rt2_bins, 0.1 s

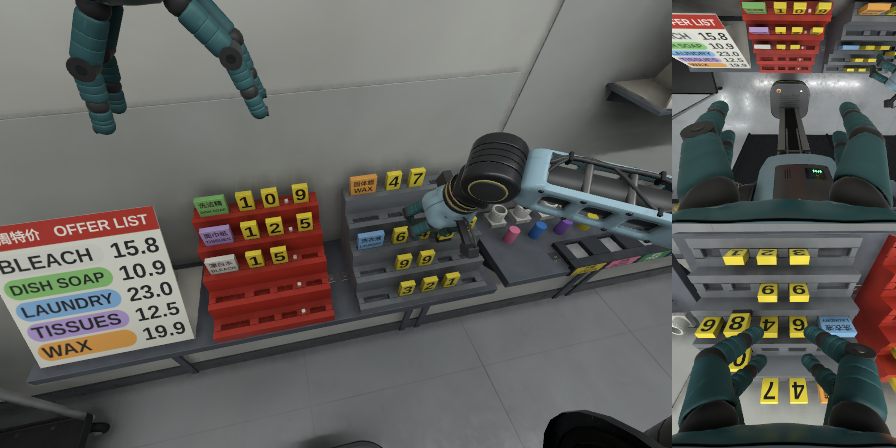R 465 -267 1016, 39 0 -92, -1 100 0, 41, tips 18 -29 131, 19 28 131, -19 28 132, -19 -28 131. L 418 68 1319, 0 0 -100, 0 -100 0, 112, tips 19 66 131, 19 -66 131, -19 -66 131, -19 66 131. Base. Head -11 49. Camera 130 -17 1450, 65 -13 -75, -20 -98 0

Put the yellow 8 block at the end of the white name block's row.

0 129 117 125 128 128 128 161 128 128 128 128 128 128 128 128 128 128 128 128 128 128 128 128 128 128 0 128 128 128 128 128 128 128 128 128 128 128 128 128 128 128 128 128
